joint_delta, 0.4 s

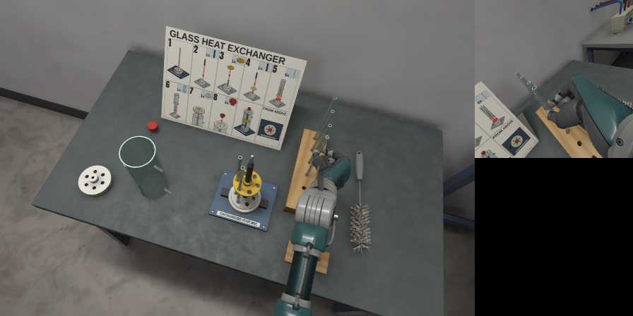R joints 51 33 -26 57 22 -37 89, 819 -363 199, 73 42 -54, 50 -87 0, 0, tips 15 35 124, 16 55 126, 6 44 65, -10 41 58, -22 41 53. Torso joints 664. Base. Camera 375 -235 918, 45 9 -89, 29 -96 4

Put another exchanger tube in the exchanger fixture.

R545523494549525419494500t501510496i502489496m500501498r500501498l500501498 T501
